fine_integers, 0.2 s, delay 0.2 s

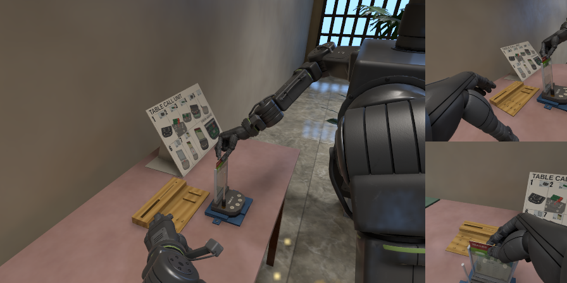R 439 -121 192, 3 60 -80, 100 -5 0, 0, tips 12 35 104, 21 43 106, 5 45 105, -9 35 47, -18 35 43. L 379 196 182, 9 -61 -78, -86 35 -36, 81, tips 13 10 103, 18 -89 104, 3 -89 105, -11 -90 102, -24 -88 86. Base. Camera 121 520 630, 43 -77 -47, -88 -48 0
43873,-12076,19161,-19074,-18111,-6311,0,1243,3491,10422,2052,4322,10571,486,4486,10452,-880,3541,4727,-1823,3474,4263,37886,19607,18156,14133,-23555,8784,8060,1264,1030,10332,1775,-8901,10427,332,-8949,10526,-1055,-9013,10209,-2365,-8787,8575,0,0,0

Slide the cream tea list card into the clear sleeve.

43871,-12075,19073,-19076,-18104,-6290,0,1240,3577,10427,2060,4391,10546,487,4476,10543,-898,3541,4725,-1848,3448,4253,37915,19602,18151,14132,-23550,8786,8060,1262,1028,10332,1775,-8898,10427,331,-8947,10526,-1057,-9014,10208,-2366,-8785,8576,2,0,1
